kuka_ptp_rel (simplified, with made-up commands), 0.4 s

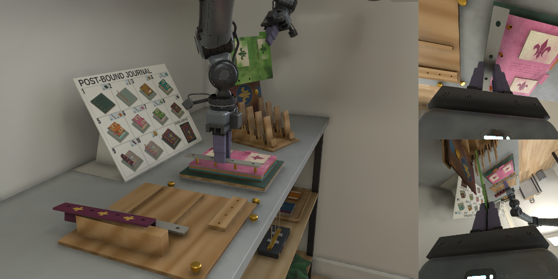R joints 39 73 -36 93 -74 33 42, 464 -350 1159, 12 76 -63, -93 32 21, 7. L joints 75 29 -115 92 -59 -14 -28, 426 161 899, -1 0 -100, 0 -100 0, 23. Torso joints 663. Base. Camera 87 997 1220, 39 -87 -29, -91 -41 -1

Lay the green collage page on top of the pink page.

R: GRIP(0.0)
L: PTP_REL {A1 -0.54, A2 -1.95, A3 0.42, A4 -1.11, A5 -0.38, A6 -0.12, A7 0.96}
L: GRIP(13.8)
